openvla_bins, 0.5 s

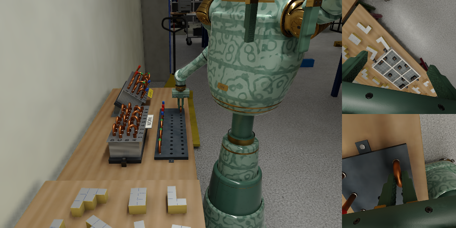R 64 -47 1704, 2 90 44, 100 -1 -2, 12. L 196 -141 495, 2 90 43, 54 35 -76, 110. Base. Camera 727, -2 -90 -43

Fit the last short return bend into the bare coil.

118 98 107 128 145 137 0 128 128 128 128 128 128 255 128 128 128
